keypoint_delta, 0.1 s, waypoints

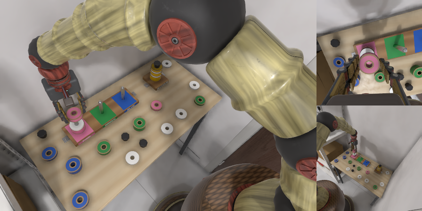R -230 655 391, 1 100 0, 84 0 54, 53. Base. Camera 793, 10 82 56, 99 -12 0

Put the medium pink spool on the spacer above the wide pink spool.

R495501497510500506491501493 B500500500
